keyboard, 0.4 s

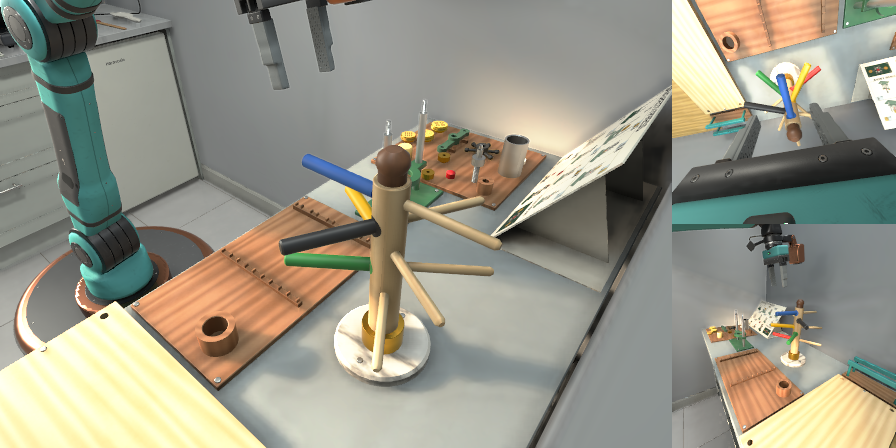R -44 176 537, 18 97 -16, 65 1 76, 70. Camera 580, -1 61 79, 100 2 0

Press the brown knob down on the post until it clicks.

esc
